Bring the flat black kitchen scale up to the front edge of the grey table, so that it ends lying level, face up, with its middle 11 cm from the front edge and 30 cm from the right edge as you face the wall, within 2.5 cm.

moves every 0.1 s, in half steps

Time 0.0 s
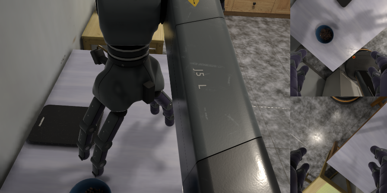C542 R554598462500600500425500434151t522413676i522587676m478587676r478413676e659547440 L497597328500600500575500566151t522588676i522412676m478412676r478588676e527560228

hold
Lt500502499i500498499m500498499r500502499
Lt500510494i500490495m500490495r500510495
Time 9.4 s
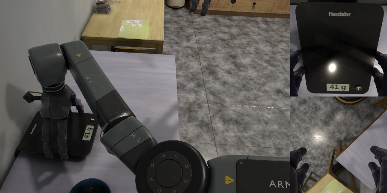C542 R566588473500600500425500434151t522413676i522587676m478587676r478413676e668544442 L444657381501600500508500600151t522591673i522408673m478408673r478592673e516591300

L544496537
L558496548
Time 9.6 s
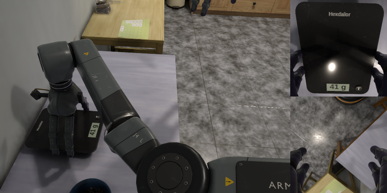C542 R566588473500600500425500434151t522413676i522587676m478587676r478413676e668544442 L449657384500600500508500600151t522591673i522408673m478408673r478592673e517592300

L567496555
L576496561
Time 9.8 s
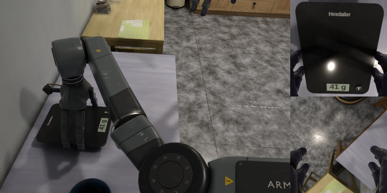C542 R566588473500600500425500434151t522413676i522587676m478587676r478413676e668544442 L456658390500600500508500600151t522591673i522408673m478408673r478592673e518594301

L580496564e510510520
L582496564e510506524
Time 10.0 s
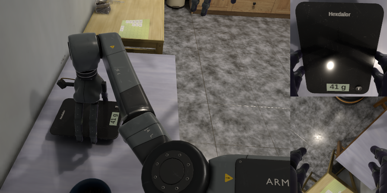C542 R566588473500600500425500434151t522413676i522587676m478587676r478413676e668544442 L465657397500600500508500600151t522591673i522408673m478408673r478592673e519595303

L580496564e513508531
L579496566502500500500e516510535
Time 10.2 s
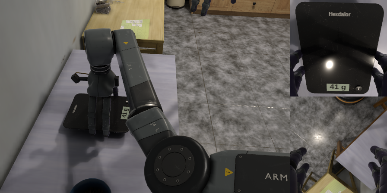C542 R566588473500600500425500434151t522413676i522587676m478587676r478413676e668544442 L474657405500600500508500600151t522591673i522408673m478408673r478592673e520596307

L579496566e519510538
L582496564e521508542
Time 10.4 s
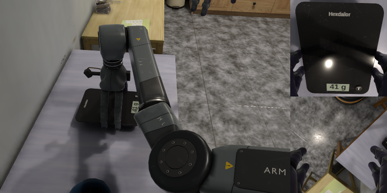C542 R566588473500600500425500434151t522413676i522587676m478587676r478413676e668544442 L482657412500600500508500600151t522591673i522408673m478408673r478592673e523597311

L582498564e522504545
L579496566500498500500e533514551
